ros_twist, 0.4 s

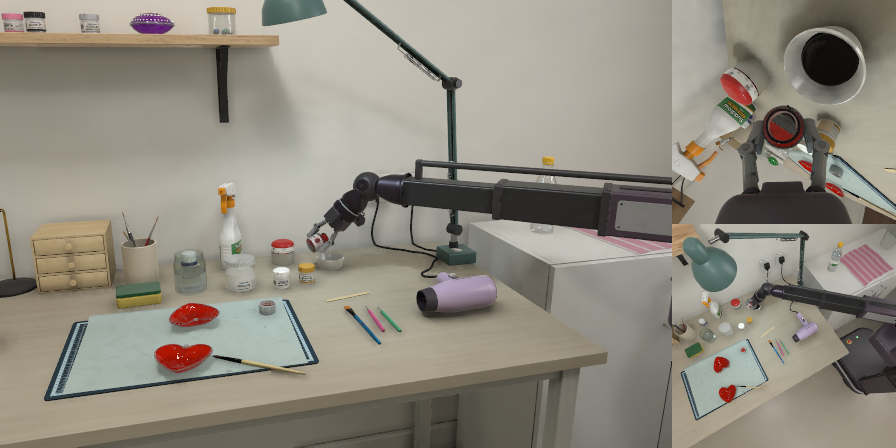R 674 766 77, 24 61 -75, -72 -41 -56, 40. Camera -694 1089 508, 93 -25 -26, -26 -96 0

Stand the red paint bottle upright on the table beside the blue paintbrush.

twist: {linear: {x: -0.014, y: -0.005, z: 0.002}, angular: {x: -0.18, y: -0.50, z: 0.48}}
gripper: {position: 0.030}
